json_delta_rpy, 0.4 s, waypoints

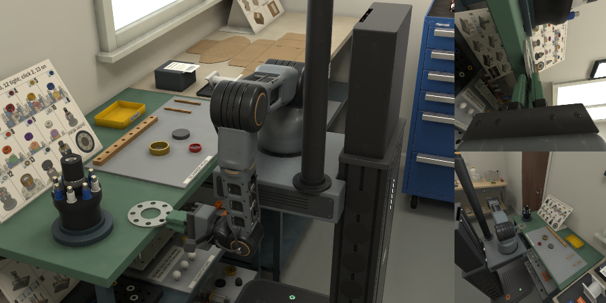R 246 282 822, 100 -1 1, -1 0 100, 9. Base. Camera -353 1289 1626, 36 -80 -47, -92 -40 -3

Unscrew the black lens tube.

{"arm": {"position": {"x": -5.2, "y": 0.0, "z": -0.2}, "rotation": {"roll": 0.1, "pitch": 0.1, "yaw": 0.6}, "grip": 0.19}, "base": {"forward": 0.2, "left": 0.0, "turn_left": 0.0}}
